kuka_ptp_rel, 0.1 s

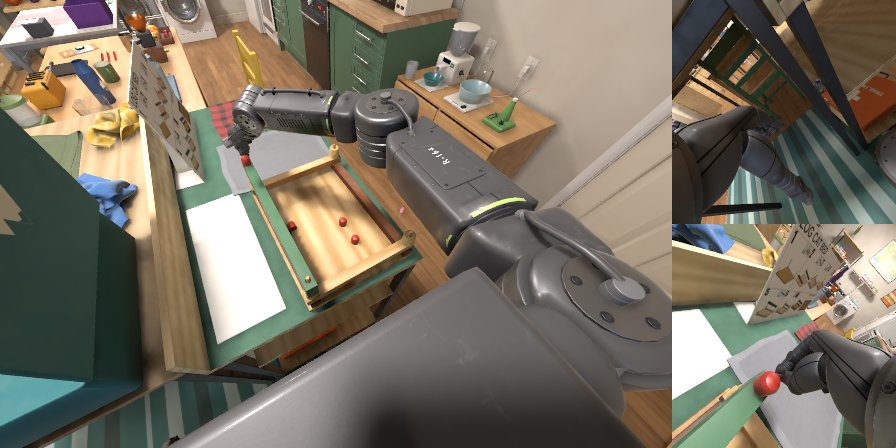R joints 85 15 -98 53 75 -44 28, 712 -60 985, 3 1 -100, 94 33 4, 0, tips 9 42 100, 17 33 101, 5 45 107, -9 37 46, -19 36 42. L joints -64 54 -13 117 -50 -29 97, 141 320 720, 0 0 -100, -100 0 0, 81, tips 13 10 103, 18 -89 104, 3 -90 105, -11 -90 102, -24 -88 86. Torso joints 771. Base. Camera 116 -32 1435, 50 -26 -83, -47 -88 0

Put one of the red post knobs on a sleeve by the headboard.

R: PTP_REL {A1 0.12, A2 -0.05, A3 0.11, A4 -0.12, A5 0.15, A6 -0.16, A7 -0.19}
R: GRIP(0.3)
R: SET_thumb({thumb_x -0.9, thumb_y -8.2, thumb_z 4.1})
R: SET_index({index_x 1.5, index_y 3.9, index_z 2.2})
R: SET_middle({middle_x 0.8, middle_y 4.9, middle_z 3.0})
